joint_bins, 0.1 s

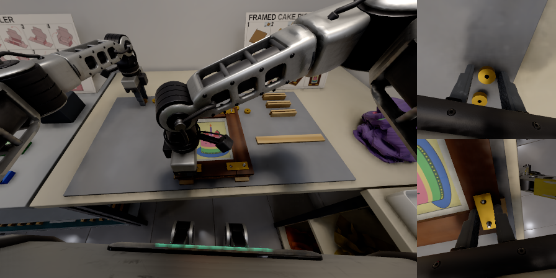R joints 102 1 -106 111 -83 71 12, 281 59 56, 0 0 -100, -100 -9 0, 23. L joints 82 27 -87 38 -94 85 -74, 608 305 24, 0 0 -100, 100 9 0, 38. Torso joints 343. Base. Head 2 53. Camera 114 3 408, 60 2 -80, 4 -100 0

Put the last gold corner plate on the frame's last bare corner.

128 128 128 128 128 128 128 93 128 128 128 127 128 128 128 0 128 128 128 128 128 128
